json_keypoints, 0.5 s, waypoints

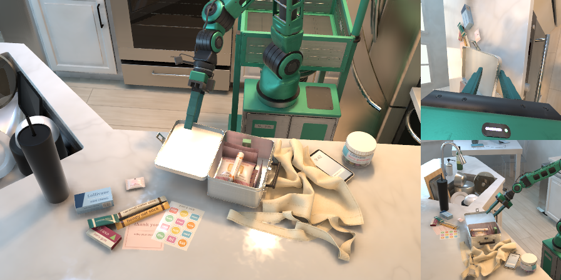R 711 -370 89, 69 -16 -71, -70 11 -71, 49. Camera 1703 -229 1050, -70 -5 -72, -9 100 1
{"arm": {"points": [628.0, -350.7, 173.9, 735.0, -373.5, 113.6, 686.5, -366.1, 64.6]}}

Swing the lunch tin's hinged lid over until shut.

{"arm": {"points": [628.8, -319.3, 251.4, 736.6, -323.3, 188.5, 689.6, -353.8, 147.9]}}
